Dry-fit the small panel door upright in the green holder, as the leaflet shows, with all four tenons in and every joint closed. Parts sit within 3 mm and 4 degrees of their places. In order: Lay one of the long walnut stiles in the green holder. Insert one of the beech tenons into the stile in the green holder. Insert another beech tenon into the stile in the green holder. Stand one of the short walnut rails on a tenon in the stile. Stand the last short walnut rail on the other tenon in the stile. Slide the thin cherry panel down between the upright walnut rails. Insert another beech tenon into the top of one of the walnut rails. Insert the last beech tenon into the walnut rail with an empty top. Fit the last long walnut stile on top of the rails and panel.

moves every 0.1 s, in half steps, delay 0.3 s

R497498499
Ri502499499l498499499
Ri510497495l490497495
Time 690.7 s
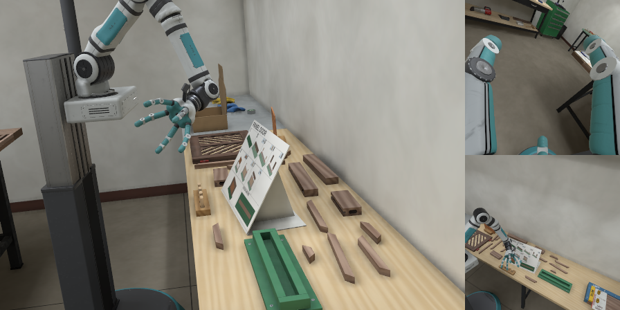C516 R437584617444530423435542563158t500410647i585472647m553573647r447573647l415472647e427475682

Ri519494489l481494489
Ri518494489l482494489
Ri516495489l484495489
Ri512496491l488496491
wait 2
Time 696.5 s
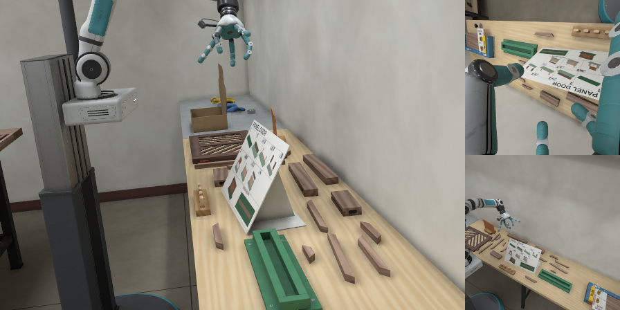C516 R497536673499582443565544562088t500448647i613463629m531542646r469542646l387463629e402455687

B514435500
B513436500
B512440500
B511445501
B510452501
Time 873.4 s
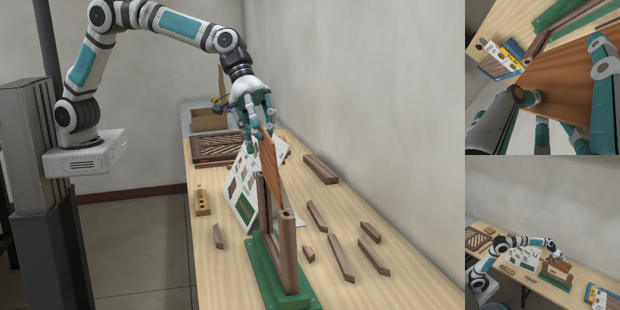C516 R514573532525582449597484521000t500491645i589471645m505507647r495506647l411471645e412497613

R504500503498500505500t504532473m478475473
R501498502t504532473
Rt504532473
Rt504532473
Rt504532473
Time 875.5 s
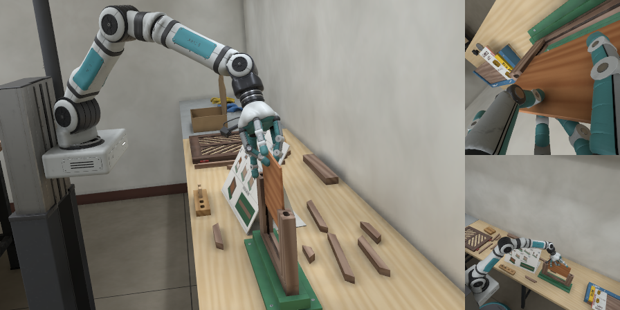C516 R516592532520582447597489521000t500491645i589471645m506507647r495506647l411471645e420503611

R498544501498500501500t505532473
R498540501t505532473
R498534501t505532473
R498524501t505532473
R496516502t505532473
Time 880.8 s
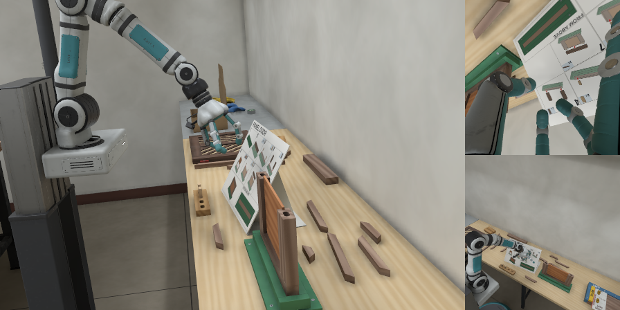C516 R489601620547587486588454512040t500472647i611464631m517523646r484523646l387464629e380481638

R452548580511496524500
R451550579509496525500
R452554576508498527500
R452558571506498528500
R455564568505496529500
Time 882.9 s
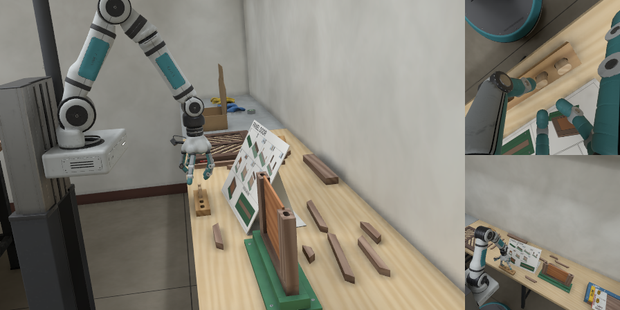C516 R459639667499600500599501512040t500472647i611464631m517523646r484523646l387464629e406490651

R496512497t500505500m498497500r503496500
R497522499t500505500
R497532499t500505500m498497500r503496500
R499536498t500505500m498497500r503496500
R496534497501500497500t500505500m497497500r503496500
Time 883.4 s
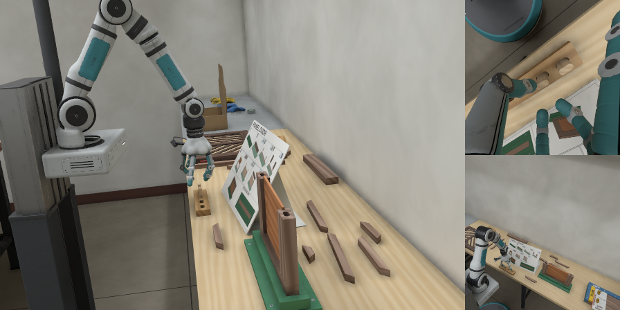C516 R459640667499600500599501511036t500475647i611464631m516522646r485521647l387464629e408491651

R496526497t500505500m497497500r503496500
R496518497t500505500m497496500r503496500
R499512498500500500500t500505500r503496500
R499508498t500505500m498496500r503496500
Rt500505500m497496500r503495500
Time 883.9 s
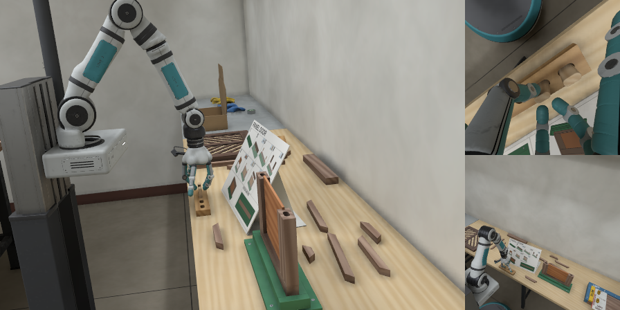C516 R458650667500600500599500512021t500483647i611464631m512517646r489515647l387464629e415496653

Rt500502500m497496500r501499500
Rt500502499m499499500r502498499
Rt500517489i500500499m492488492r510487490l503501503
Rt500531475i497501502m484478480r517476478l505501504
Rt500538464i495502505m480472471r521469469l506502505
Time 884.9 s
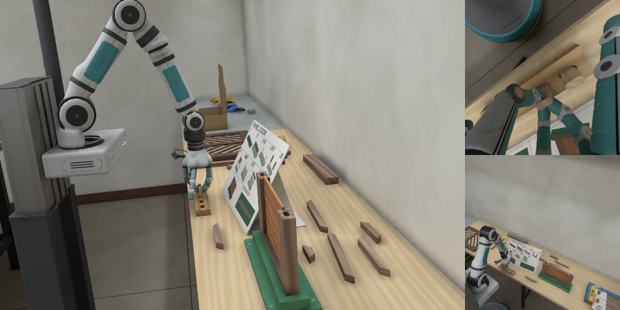C516 R459652667500600500599500511007t500490645i604466637m507511645r495511646l394466635e416497654

R501478493i497501502l507502504
R502468495501500497500i497501502l507502504
R509456486503502494500i497501502m484473475l507502504
R518448474502502487500i498501501r516468470l507502504
R532444458503504480500
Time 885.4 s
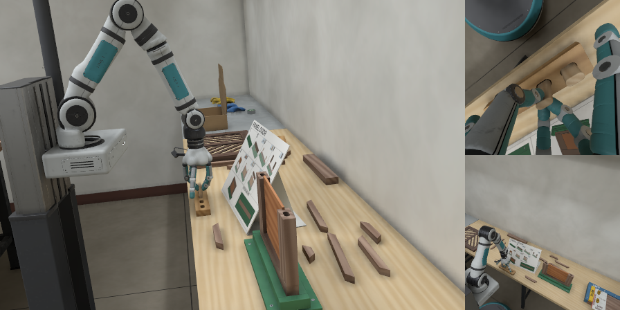C516 R459648666501600499599499512007t500490645i598468641m507511645r495511646l403469641e413494653

R542442443504504473500
R547442431501504468500i498500501r516467470
R548446429499506464500
R545454432498506467500
R540460435495504471500
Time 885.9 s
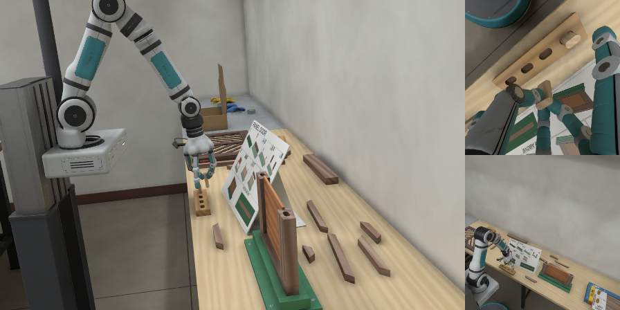C516 R468634656518598502598482508007t500490645i596469642m507511645r495511646l411471645e399487644

R532468446494502476500i498501501m485473475r515467470
R519480467497502486500
R510488481498502492500
R506490485
R506490485498500496500
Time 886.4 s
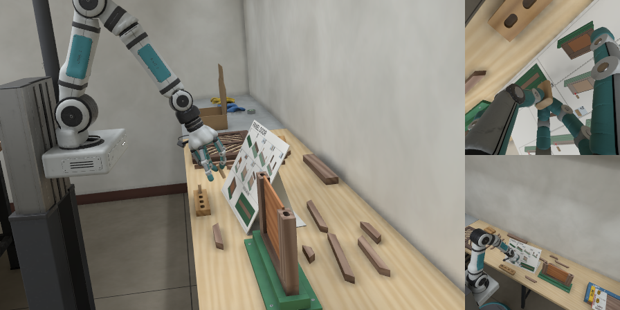C516 R479623640543590498590457506007t500490645i593470644m507511645r494511646l411471645e392484640

R508490485497500495500i498501500m485473476r514466470
R506490485497502495500
R506490485497502495500
R506492485i499500501m486473477
R506492485499500494500
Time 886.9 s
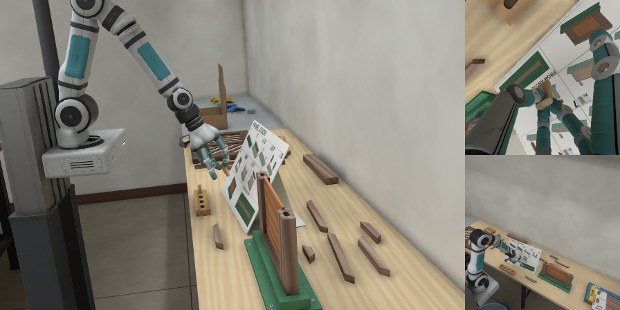C516 R481621637547588496588453506007t500490645i591471644m507511645r494511646l411471645e392484639

R506490485499500494500
R506490485497502495500
R507492487497502495500
R514484472496502493500e497500495
R529470444493502490500
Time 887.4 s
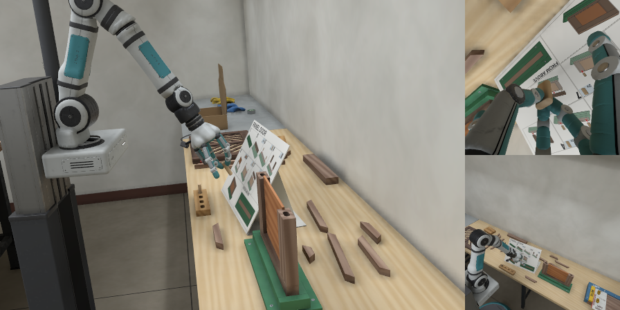C516 R484619633550586495586450506007t500490645i590471645m507511645r494511646l411471645e391484638

R539466429493502490500
R529480444494502494500m487473478r513465470
R513484470496502497500
R507488483497502499500
R507488483
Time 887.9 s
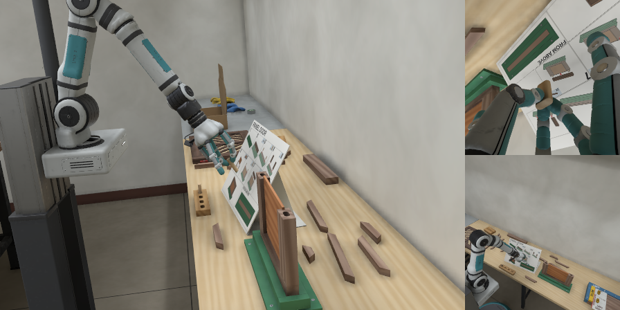C516 R490614622555583491583445507007t500490645i589471645m507511645r494511646l411471645e391484636

R508490482498500501500
R508490482497500504500
R507488483e501500497
R507488480498502501500m488473479r512465470
R507482480
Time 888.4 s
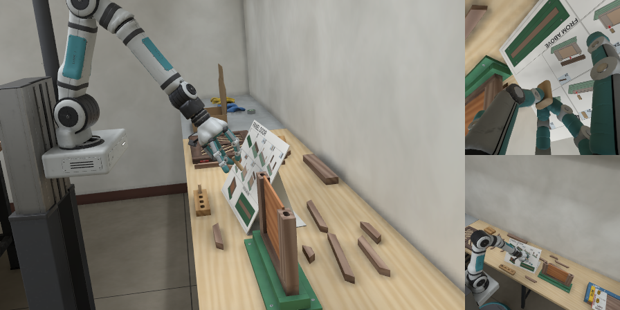C516 R493612617556582488583444508007t500490645i589471645m507511645r494511646l411471645e392483635

R512470475498500501500
R515476465498500505500
R518480458499500507500
R520482457499500507500
R523480454499500510500m489473479
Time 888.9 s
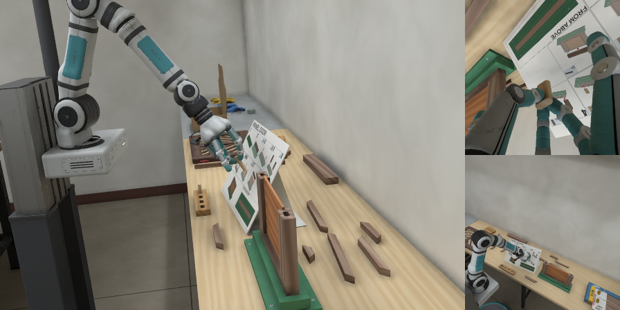C516 R495609612554583486584446508007t500490645i589471645m507511645r494510646l411471645e392484634

R528472439502498520500
R533468423504498528500
R536468415505498531500
R532470412507498535500
R529472411510496535500
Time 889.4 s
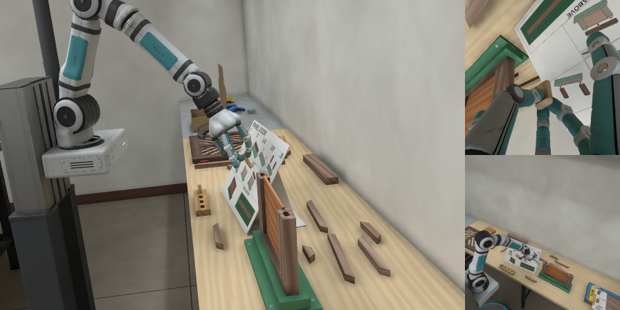C516 R502603598543589487590458508007t500490645i589471645m507511645r494510646l411471645e398487629

R526476413511496533500m490474479r511464469
R522484422511498528500
R517488434509498525500
R509492454507498517500
R504494473503498510500
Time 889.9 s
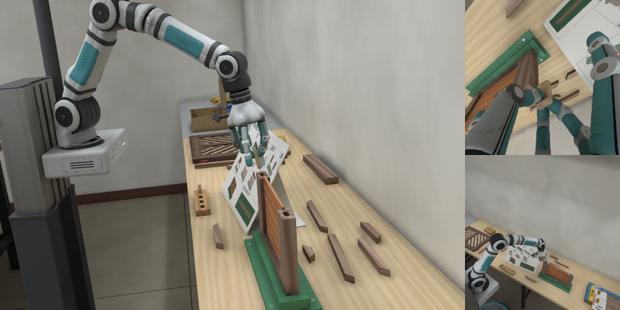C516 R510597575514599496599487509007t500490645i589471645m507511645r494510646l411471645e417499616

R501496490t500536466m491474480r511464470
hold
hold
hold
hold
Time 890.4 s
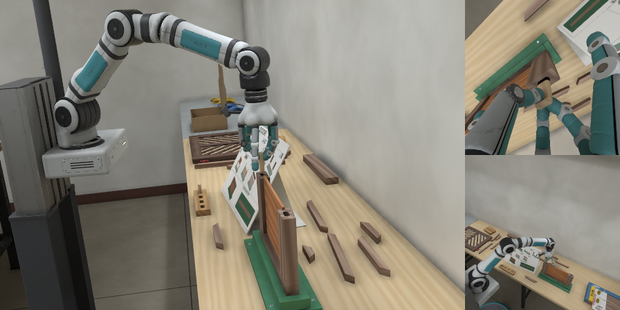C516 R512596566502600501599498510007t500490645i589471645m507511645r494510646l411471645e423506610

hold
R496498502
Rm492474481r510464470
R496498502
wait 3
R498500501
R498502501500498500500
R498506501
R498508501m493474481
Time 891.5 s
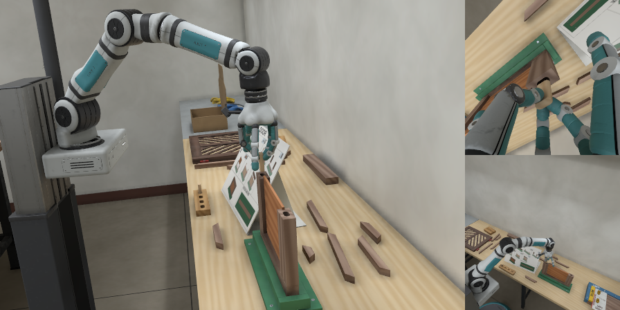C516 R512596566502600501599498510007t500490645i589471645m507511645r493510646l411471645e423506611

R498508501
R498508501498500501500
R498510501
R498510501
R498508501m494474482r509463469
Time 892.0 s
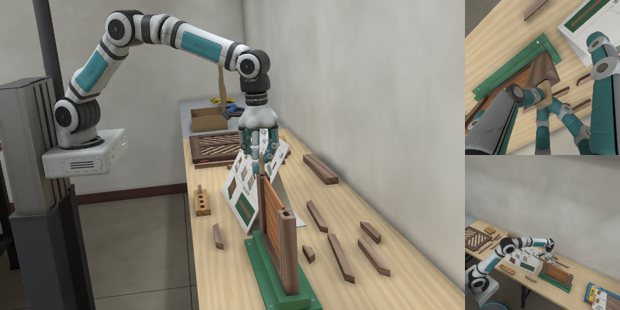C516 R512598567502600501599498511007t500490645i589471645m507511645r494510646l411471645e423506610

R498512501
R498516501
R498518501
R496518502
R496522502
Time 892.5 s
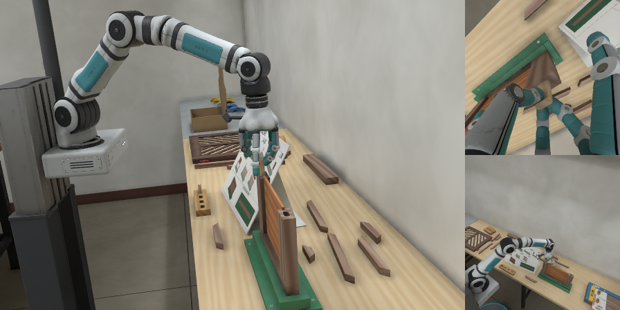C516 R512600567502600500599498511007t500490645i589471645m507510645r493510646l411471645e424507610

R496526502m482474474r520471471
R498528501
R498530501
R496532502
R496532502
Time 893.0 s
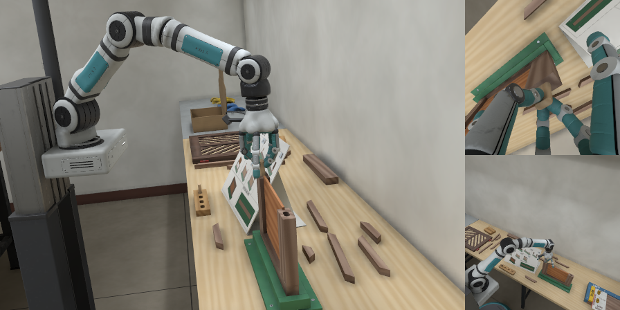C516 R512601566502600499599498511007t500490645i589471645m506511644r495511646l411471645e425508610

R496532502
R496532502
R496532505
R496534505
R496534502
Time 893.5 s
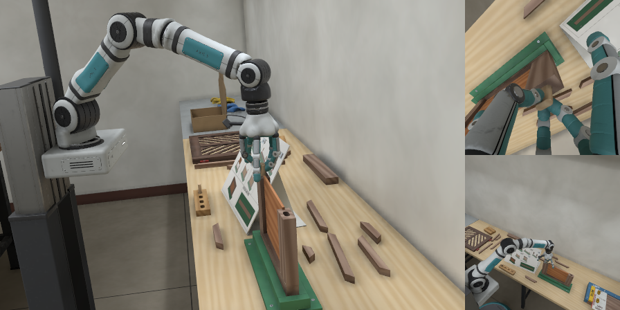C516 R512604566502600499599498511007t500490645i589471645m506511644r495511646l411471645e425508610

R496534502
R496536502
R496538502
R496538502
hold
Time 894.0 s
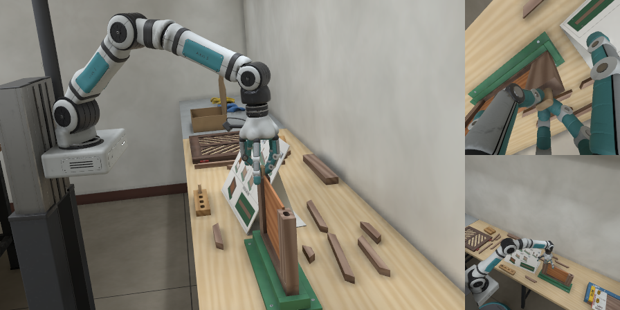C516 R512606566503600499599497511007t500491644i589471645m506511644r495511646l411471645e426509610

hold
Rt500534470m484474477r518471474
R497526504t500518488m492486491r509485490
R496518502t500499500m500499500r500499500
R498506501503500501500m500501500r500501500
R496492502502500499500
R494474506499500498500t500500499m500500499r500501499
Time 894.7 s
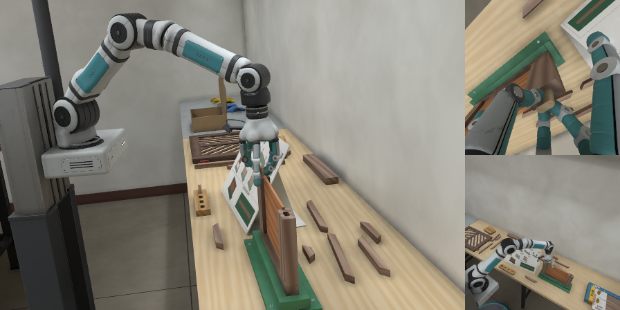C516 R512606566503600499599497511007t500491645i589471645m505511644r495511645l411471645e426509610

R491458512498500496500t500500499m500500499r500500499
R481456528495500491500t500495499i503499499m502503499r497503499l497499499
R471466547495502487500t500489501i513496492m506507501r494506501l487496492
R458482570494504481500t500486502i513496492m509510502r492509501l487496492
R451498586491504475500i513496492r493507501l487496492
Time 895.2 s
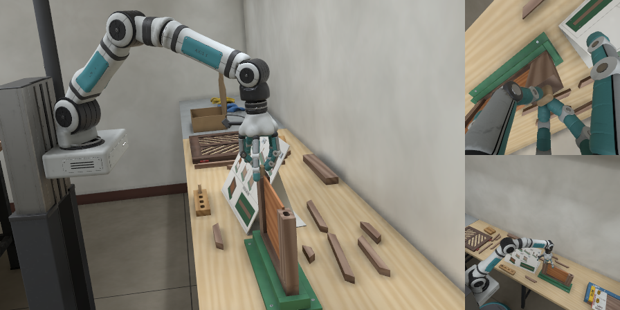C516 R511601568505600499599496511012t500488645i590471645m508513645r493513646l411471645e420503613

R446508593492502473500t500494501i512496491m504504501l488496491
R444514594494502472500i510497492l490497492
R444518594495502471500i507498494l495498495
R444522594498502471500r499501500
R443524592501502477500l496499496
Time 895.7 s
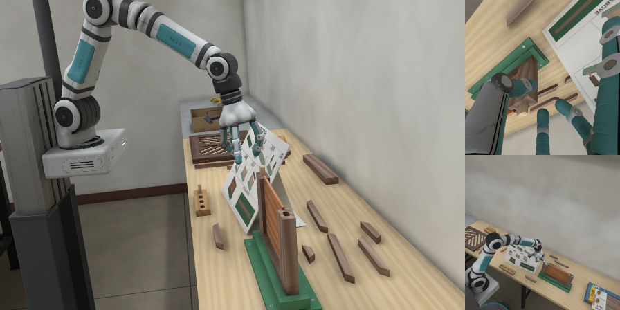C516 R502598586523597492597478510038t500473646i606466636m516523646r485522646l394465635e404490624

R444526589504500482500l496499496
R446528589508498489500l493498494
R446528589511498499500
R447530588510498506500l496499496
R449534587512498509500l497499497
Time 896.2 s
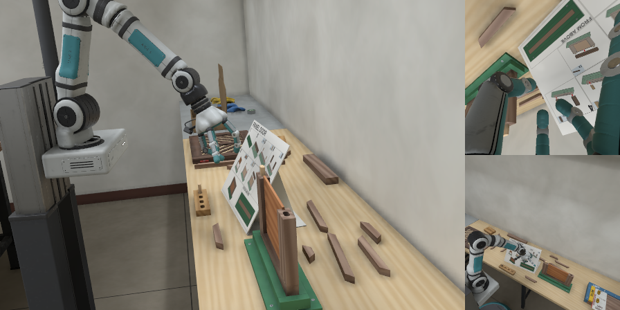C516 R486605614546588490589454508040t500472647i613464629m516523646r484523646l392465633e382482636

R452538587511496512500
R452540587511496512500
R454542588509496513500
R458544586509496516500
R462544586506494519500
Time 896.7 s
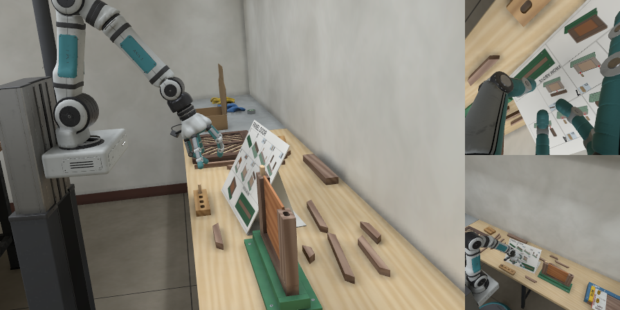C516 R472614638541591499591459506040t500472647i613464629m516523646r484523646l389464630e379481639

R466546584504494525500
R472548583500494530500
R477548580497494531500
R483546573496496530500
R487542559495496525500
